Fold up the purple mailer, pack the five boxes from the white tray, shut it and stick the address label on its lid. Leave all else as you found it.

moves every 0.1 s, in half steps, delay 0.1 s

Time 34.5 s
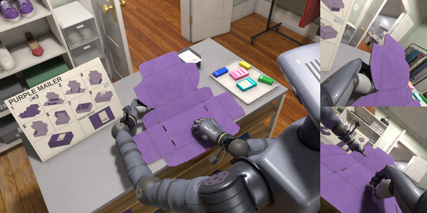C547 R517741436457574552453433557002t516540624i521556625m504557625r488557622l472559609e630730405 L472725467586528542543503410004t515463624i521444625m504444625r487443622l472441609e473710353

R502526500500500498500t499468503 L528456447492534517500t503502501
R502528500504500501500e504502499 L530466444491534519500
R502528500506500503500t499469503e504502499 L533478440491528519500
R502524500506500503500 L535488436491518519500t501502501
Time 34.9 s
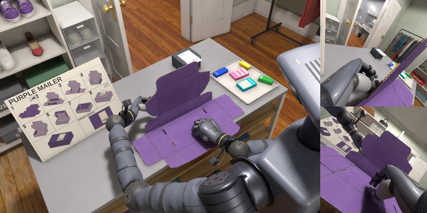C547 R517741435455572553455430555007t517535624i521556625m504557625r488557622l472559609e631730405 L479717454589541518519502402004t517463624i521444625m504444625r487443622l472441609e465705347

R504522501508500503500t497476502 L535498436494506517500
R504522501509502505500t497477503 L535510436496498514500t499502501
R504522501509502505500t497478503 L535522436499496508500
R504522501507500505500t496479503 L537532441t498503500
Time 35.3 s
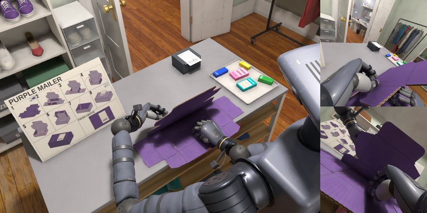C547 R517741435451565558459424551007t517534624i521556625m504557625r488557622l472559609e632730403 L486717439584552514516500401003t517462625i521444625m504444625r487443622l472441609e459705333

Rt496479502 L532540448
Rt496480502 L524540457t498504500e505506450
L513526478t498502500
Rt496481503 Lt499499500
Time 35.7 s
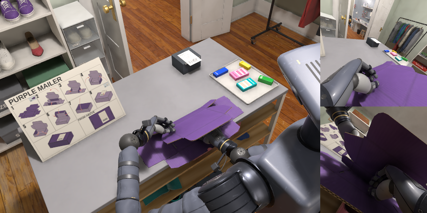C547 R517742435449562560461422548006t516535624i521556625m504557625r488557622l472559609e632730403 L492724428583553515517501401006t515465624i521444625m504444625r487439623l473441609e460707319

Rt498490502i500499500m500499500 Lt500498500r500505498
Rt499503499i500496499m500498499 Lr500506498
Rt500510497i500494498m500497499 Lr500507497
Lr501508497
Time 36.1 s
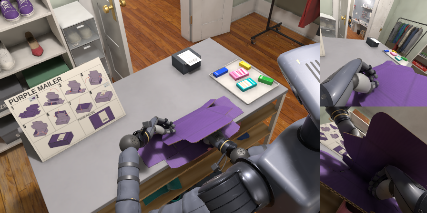C547 R518743435450563560461422549000t516541623i521554625m504555625r488557622l472559609e632730403 L492724428583553515517502401004t515463624i521444625m504444625r487439623l473441609e460707318

Rt499494502i500503500m500501500 L504508499
Rt499491503m500502501 Lr501506498
Rt499489503 Lr500505499
Rt499489503
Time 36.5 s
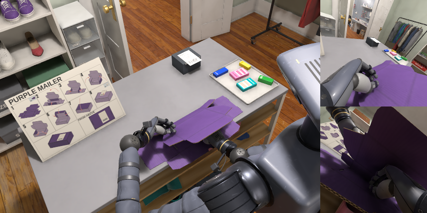C547 R517743435450563560460422549000t516543623i521556625m504556625r488557622l472559609e632730403 L493725428584553515517501401004t515463624i521444625m504444625r488444621l473441609e460707318

Rt499489503
Rt498488503i500500501 Lr500502499
Rt498487503 L500508498
Rt498486503 L503514490498496500500r500501500
L508520483498492500500
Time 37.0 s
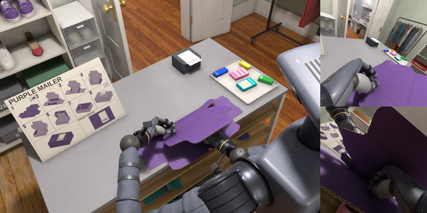C547 R517743435450563560461422549000t516542623i521557626m504556625r488557622l472559609e632730403 L493725428584553515517501401004t515463624i521444625m504444625r488445621l473441609e460707318

Rt498485504 L511526479498492500500r499502500
Rt498484504m500501500 L513530480496494499500
L512528486494496497500r499505499
Rt498482503 L510528489r499507499
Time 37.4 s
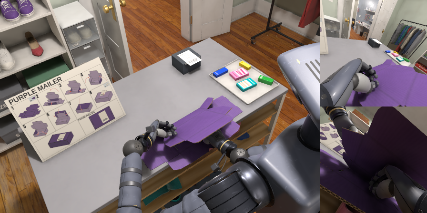C547 R518743435450562560461422548000t516542624i521556626m504555625r488557622l472559609e632730403 L494725425582553521523504403004t515463624i521444625m504444625r488439622l473440610e460707312

Rt498481503 Lr499509498
Rt497480503 Lr499510498l499502499
Rt497479503m500502500 Lr499511497
Rt497478504 Lr500512497l499502499
Rt497477504m500503501 L507524495l499502500
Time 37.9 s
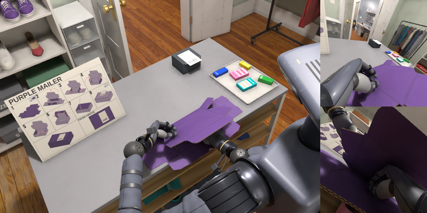C547 R518743435449562560461421548000t516542623i521556626m504555625r488557622l472559609e632730403 L494725425582553523524505403004t515463624i521444625m504444625r487439623l473441609e461707311

Rt497476504 L501504504r500513496
Rt497476504 L492482517490500497500r500514496
Rt497476503m500504501 L474464543494498497500l499500500
R502514502m500501500 L455458564l500499500
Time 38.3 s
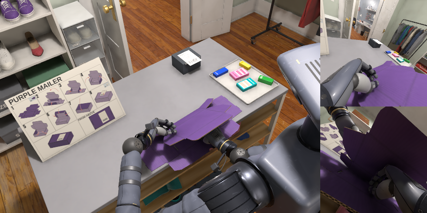C547 R517742435449562560461421548004t515538624i521556626m504558626r488557622l472559609e632730403 L492722427582553521524501403004t515463624i521444625m504444625r487450620l472442609e460707313

Rm500499500 L446468579499502492500r501502499
Rt498478503 L442484585502502484500r500494501
Rm500498500 L442504585509488477500r500491502
L449518576511476477500r500492503
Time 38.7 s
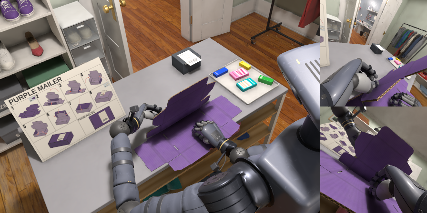C547 R517742435450562560461422548005t515537624i521556626m504557626r488557622l472559609e632730403 L481716444587545521524500403004t515463624i521444625m504444625r488450619l472442609e460706331

L470516544506482487500r500495502
L490506517
L497502504
hold
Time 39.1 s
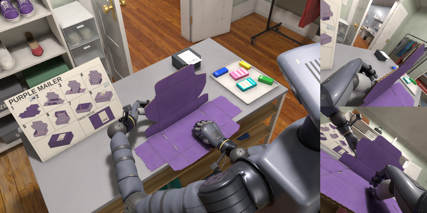C547 R517742435450562560461422548004t515537624i521556626m504556626r488557622l472559609e632730403 L476718453588537531533502406004t515463624i521444625m504444625r488443622l472441609e465709339

hold
hold
L500502502
L499502504
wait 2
Rt498479503 L492502501
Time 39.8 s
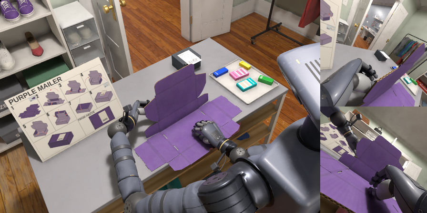C547 R517742435450562560461422548004t515537624i521556626m504556626r488557622l472559609e632730403 L476718453587537532533502406004t515463624i521444625m504444625r488443622l472441609e465709339

L459502492
L422500481
L410500467502502502500
Rt497480503 L418500454503508508500
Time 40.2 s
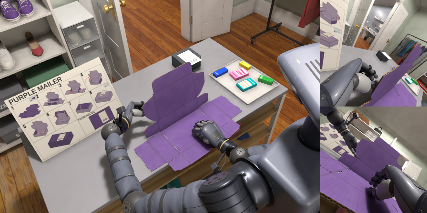C547 R517742435450562560461422548004t515537624i521556626m504556626r488557622l472559609e632730403 L467718451587537532533502406004t515463624i521444625m504444625r488443622l472441609e463707340

L440494441506522527500e468466483
Rt498480503 L467488435512534546500
L502486430513542554500
L532486430513544554500
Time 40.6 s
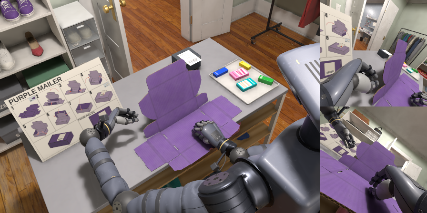C547 R517742435450562560461422548004t515538624i521556626m504556626r488557622l472559609e632730403 L454717438582552522518512402004t515463624i521444625m504443625r488443622l472441609e457700336

L550488432513542554500
L559492440513542554500
L571510468513544554500
L579526499513544552500
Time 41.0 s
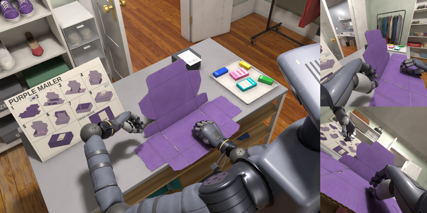C547 R517742435450562560461422548004t515538624i521556626m504556626r488557622l472559609e632730403 L462716422558582505478521405004t515463624i521444625m504444625r488443622l472441609e453697325

L584536518513544552500
Rt499481504 L583540526513542554500
L579540529513542554500
R504514501500498498500t498481503 L576542533513540550500
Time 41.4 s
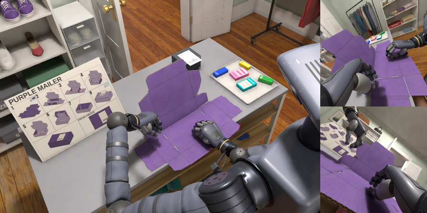C547 R517742435450562560461422548004t515538624i521556626m504556626r488557622l472559609e632730403 L479724424520598501441513420004t515463624i521444625m504444625r488443622l472441609e454698329

R505506497500490498500 L567548544509528534500
R512494490500480498500t498480502 L559554555504512515500
R536474473497484495500 L554556564501504504500
R560462458491492491500e562480507 L548554561
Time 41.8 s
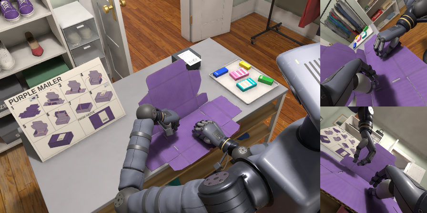C547 R518741434445562557457421544008t514533626i521556626m504556626r488557622l472559609e636729405 L492734433495600506424500435004t515463624i521444625m504444625r488443622l472441609e460702341

R581468459490496488500t500494500e574474504 L529546536
R594484467490496488500t501511498e586464504 L509536509
R597492471490496488500t502516498e592456503 L498522498
R588492476490498488500t501514498e585452502
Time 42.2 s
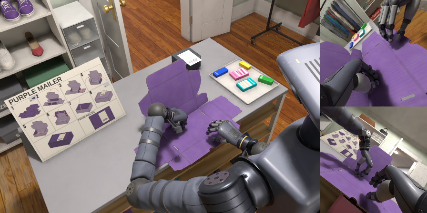C547 R535735426448569550450428548019t514523627i521556626m504556626r488557622l472559609e652723406 L499743442494600507423500436004t515463624i521444625m504443625r488443622l472441609e466705349

R554496487e550468501 L498518498
Rt500504499
hold
Li500498501
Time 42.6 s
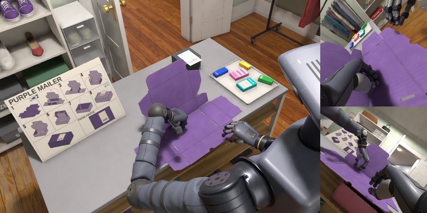C547 R547734422451574546446433550005t515536625i521556626m504556626r488557622l472559609e663716406 L499743442494600507423500436004t515463624i521445625m504443625r488443622l472441609e466705349

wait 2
R499502504
Lt500499500i500497501
R499502504
hold
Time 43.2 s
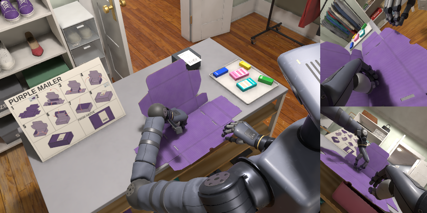C547 R547734422451574546446433550004t515537624i521556626m504556626r488557622l472559609e663716407 L499743442494600507423500436004t515463624i521445625m504443625r488443622l472441609e466705349

Lt501499500
Li501496501
R496508501t500492500i500508500m500508500r500508500l500508500
R490516497t500484500i500515500m500515500r500514500l500514500 Li501496502
R485522492t500482500i500516500
R485524494t500488500i500512500m500512500r500510500l500511500
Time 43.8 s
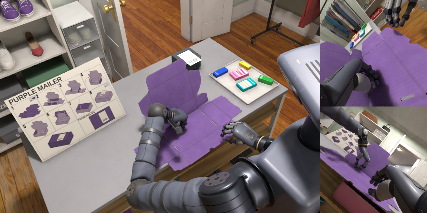C547 R546736422451574546446433550018t515531625i521563626m504563626r487564622l472566609e663717406 L499743442494600507423500436004t515463624i521444625m504443625r488443622l472441609e466705349

R488524498r500507500
R492528503l500504500 Li500494501
R495530505
R497530506
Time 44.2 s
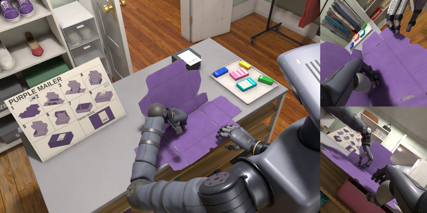C547 R544741421451574546446433550041t515519625i521575626m504575626r487575622l472577609e660720404 L499743442495600507423501436004t515463625i521445625m504443625r488443622l472441609e466705349

R492522511
R485510522 Li500494502
R480502529
R480500529
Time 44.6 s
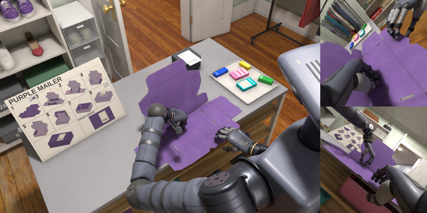C547 R542746423451574546446433550042t515518625i521575626m504575626r487575622l472577609e659721404 L499743442494600507423500436004t515463624i521444625m504443625r488443622l472441609e466705349

R482492526e485498522 Li501494502
R487478520
R490468515498500498500
R488462510497500495500
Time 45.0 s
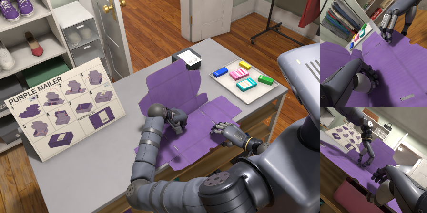C547 R539743428451574546446433550043t515518625i521575626m504575626r487575622l472577609e656720408 L499743442495600507423501436004t515463624i521445625m504443625r488443622l472441609e466705349

R484458514493500493500 Li501493502
R479456521489500490500t500505500
R474460527488500488500t501507500
R467468532488500486500t502509499
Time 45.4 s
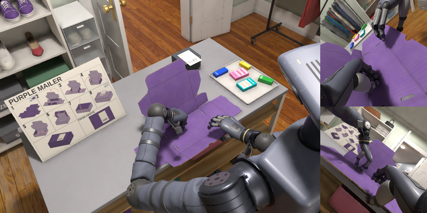C547 R536735431455579542442438554048t514512625i521575626m504575626r487575622l472577609e652720413 L499743442494600508423501436004t515463625i521444625m504443625r488443622l472441609e466705349

R465476535488500486500t502511499e447490549 L497520495t500499499i500493502
R464482539488500488500t503513499
R466492542489502490500t503515499 Li500492502
R468502540493504491500t504515499 Lt500501500
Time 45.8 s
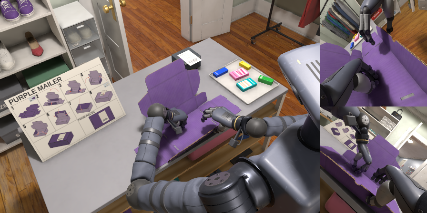C547 R530730437463586534437450559049t513512625i521575626m504575626r487575622l472577609e642718422 L499743442495600508423501436003t515462624i521444625m504443625r488443622l472441609e466706349

R471510536493504493500t504515499 Li501492502
R473514533493504493500t504514498
R477518531493504493500t504513498
R480520527493502493500
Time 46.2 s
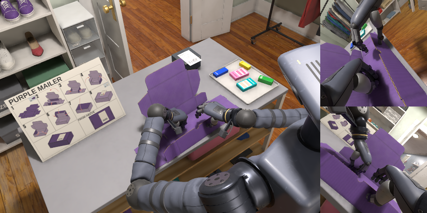C547 R525732444470591530435458563042t514519625i521575626m504575626r487575622l472577609e634717426 L499743442495600508423501436004t515463624i521444625m504443625r488443622l472441609e466706349

R485522522493500493500 L499518496
R489520519495500495500t502508499 L501518496i501493502
R492522515497502495500t502507499
R494520513t502507499 Li502493502
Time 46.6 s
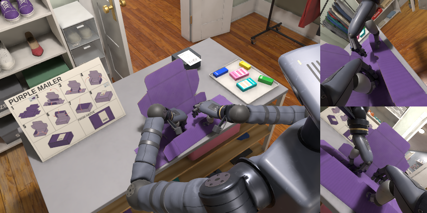C547 R523734447474593525433464566040t516521624i521575626m504575626r487575622l472577609e630716428 L499743442494600508424501435004t515463624i521443625m504443625r488443622l472441609e466706349

hold
Rt502506500
R496520512502500502500t501506500
hold
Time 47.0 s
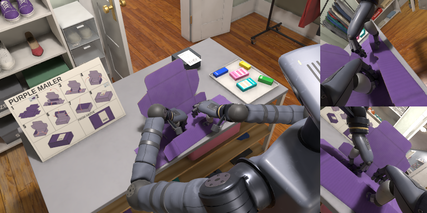C547 R523734447476594524433466566040t516520624i521575626m504575626r487575622l472577609e629716428 L499743442494600508424501435004t515463624i521443625m504443625r488443622l472441609e466706349

R496520512t501506500
R496516512502498502500t501505500 Li501494502
R499510510505496505500
R506500503509496507500t501505500e525496497
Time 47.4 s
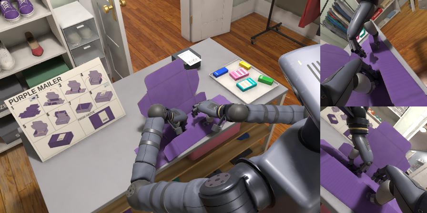C547 R523734447475594524433465566041t515520624i521575626m504575626r487575622l472577609e630716428 L499743442495600508424501436004t515463624i521443625m504443625r488443622l472441609e466706349

R511492492510496512500
R512494484505498505500
R509502477493500491500t499503500 Li500493502
R505508477482500481500t499501500
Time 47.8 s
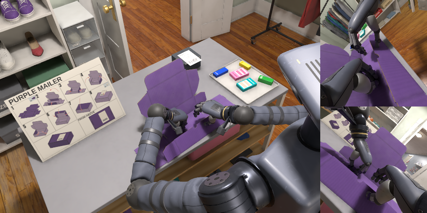C547 R525732445470591528433459562038t517523624i521575626m504575626r487575622l472577609e634715428 L499743442495600508423501436004t515463624i521444625m504443625r488443622l472441609e466706349

R503510476479500479500t499499500
R503512476479500479500t499498500
R502510474481500479500t499498500
R504510474481500477500t499498500 L496518497
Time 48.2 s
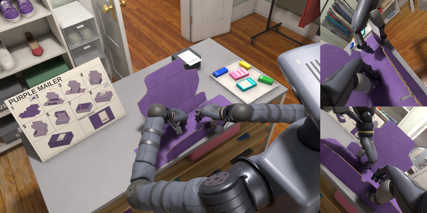C547 R527733438484598515429478566038t515522624i521575626m504575626r487575622l472577609e629715429 L499743442495600508423501436004t515463624i521444625m504443625r488443622l472441609e466706349

R504508474479500477500t500498500
R503508482484500482500t500498500
R501504492493500491500t500498500
hold
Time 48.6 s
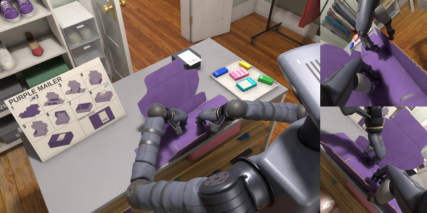C547 R528735432499600501427499568041t515520624i521575626m504575626r487575622l472577609e622715430 L499743442495600508423501436004t515463624i521444625m504443625r488443622l472441609e466706349

hold
hold
Rt500505500i500493500m500494500r500494500l500496500
Li500492502
Rt500505500i500493500m500494500r500494500l500496500
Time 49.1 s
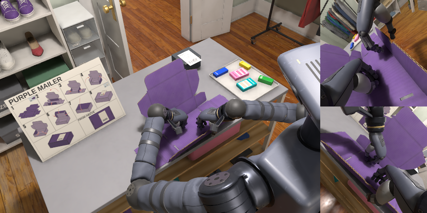C547 R528735432500600501427500568040t515519624i521574626m504574626r487574622l472577609e621715430 L499743442495600508423501436004t515463624i521444625m504443625r488443622l472441609e466705349

Rt500504500i500493500m500494500r500494500l500495500 Lt500500501i500492503
Rt500504500i500493500m500494500r500494500l500495500
Rt500504500i500493500m500494500r500494500l500495500 Li500495502
Rt500505500i500493500m500494500r500494500l500495500 Lt500494498i500501499m500502500
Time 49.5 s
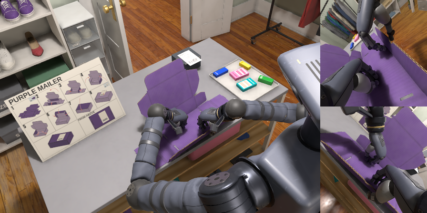C547 R528735432500600501427500568024t515525624i521564626m504566626r487566622l472570609e621715430 L500743442495600508423501436004t515463625i521445626m504443625r488443622l472441609e466705349

R497502504t500505500i500493500m500494500r500494500l500494500 Lt500493498i500502499
Rt500505500i500493500m500494500r500494500l500494500 Lt500496499m500501500
Rt500505500i500492499m500494499r500494500l500494500 Lt500504501i500498500m500499500
Rt500501500m500494499r500494499l500494500 Li500497501
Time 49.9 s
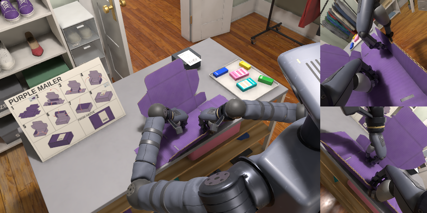C547 R528735432500600500427500568011t515531625i521556626m504558626r487558622l472563609e621715430 L500743442495600508423501436000t515458623i521446625m504445625r488443622l472441609e466706349

Rt500499500m500494500r500494499l501494500 L493518495t500504501i501496501
Rt500505499i500498499m500500499r500493500l501491500 Lt500505501
Rt502520494i499491496m500498498r500497500 L493518495t500505501i501496501
Rt504532487i498485493m500495496r500496500l500494500 Lt500506501
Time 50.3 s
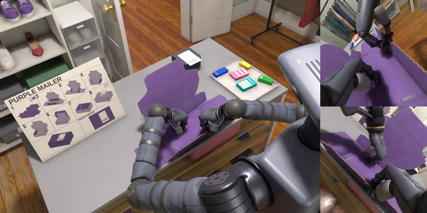C547 R528735432500600501427500568005t515531625i521550625m504552625r487551622l472555610e621715430 L500743442495600508423501436000t515460623i521445625m504444625r488443622l472441609e466706349

Rt505535482i498480490m501492496 Li500496502
R496502499t504532484 Lt500506502i500496502
Ri496477488 Li500495502
Rm500495498 Lt500505502
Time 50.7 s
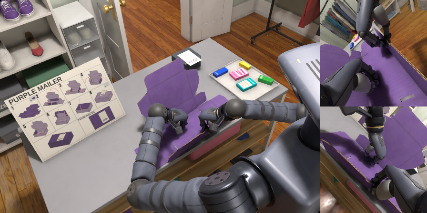C547 R528735432500600501427499568000t516538623i521552626m505549623r487547622l472550610e621715430 L500743442495600508423501436002t515462624i521445625m504444625r488443622l472441609e466706349

Li500494502
hold
L490500488i500494502
R498502500 L481466475t500506501
L463446460498496500500t500501500
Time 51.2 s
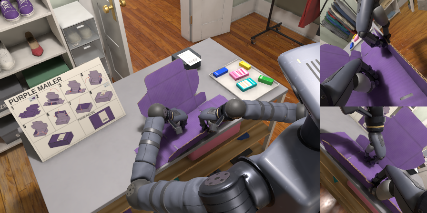C547 R528735432500600501427499568000t515538623i521551625m505549623r487547622l472549610e621715430 L499743441494600507423500436007t515465625i521441626m504444625r488443622l472441609e465705348

L457460462t500497499i500503499
L475488478500498498500i500504498
Lt500497499
hold
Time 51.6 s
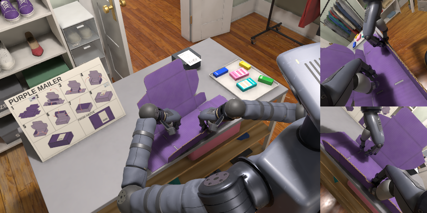C547 R528735432500600501427500568000t515538623i521551625m505549623r487547622l472549610e621715430 L492735434495600507425500434006t515464625i521442626m504444625r488443622l472441609e460702342

R500500502 L500500500
L487496490500498500500
L469490477500496500500
L445486462498492500500
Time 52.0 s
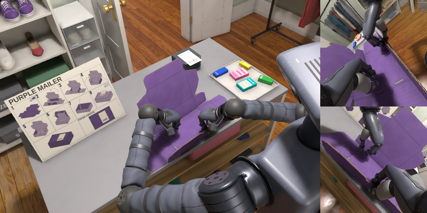C547 R528735432500600500427500568000t515538623i521551625m505549623r487547622l472549610e621715430 L491735434495600506425500434004t515463624i521443625m504444625r488443622l472441609e460702341

L424486451498490500500
Ri498476488m500494497 L412492451498490498500
L407498455498490498500
L404502462498488498500
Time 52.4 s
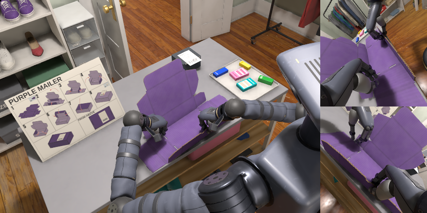C547 R528735432500600500427500568000t515538623i521551625m505549623r487547622l472549610e621715430 L476732424495600505430500429004t515463624i521443625m504444625r488443622l472441609e454698329

L404504466498488498500
L404504466498490500500
L406506466498490500500
Rt503530485 L436504479498492500500
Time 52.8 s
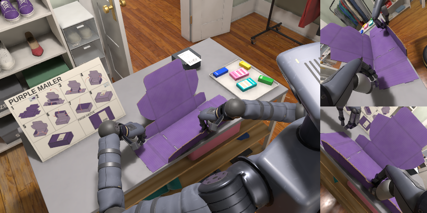C547 R528735432500600500427500568000t515538624i521551626m505549623r487547622l472549610e621715430 L454733416496600504436500423004t515463624i521443625m504444625r488443622l472441609e451694321

L477502493
hold
hold
hold
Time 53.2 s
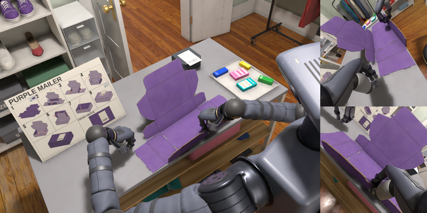C547 R528735432500600500427500568000t515537624i521551626m505549623r487547622l472549610e621715430 L446734413496600503439500421004t515463624i521443625m504444625r488443622l472441609e450693319

hold
L502500498
hold
hold
hold
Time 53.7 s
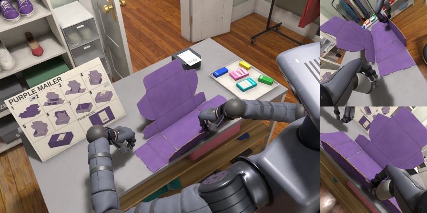C547 R528735432500600500427500568000t515537624i521551626m505549623r487547622l472549610e621715430 L446734413496600503439500421004t515463624i521443625m504444625r488443622l472441609e450693319

Lt500513500i500493500m501512493r501513494l505511496
Lt501522501i499493500m501513492
Lt501534501i499485503m501513492r502513493l505511495
Lt501526501i499485502m500512490r502512492l504510494
Lt501518500i500485502m500511490r502512491l504510494
